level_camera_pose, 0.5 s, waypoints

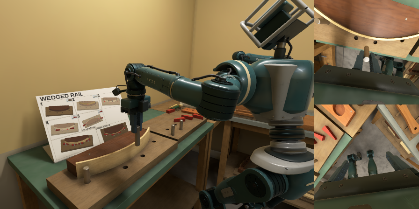R 512 186 1117, 0 100 0, 94 0 34, 110. L -72 257 598, 0 100 1, 59 0 81, 18. Base. Camera 437, 1 26 97, 100 -2 0
R628547529500600500594500534110 L482564400500600501559500581018 B500500500

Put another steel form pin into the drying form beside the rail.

L474578390500600500559500581000
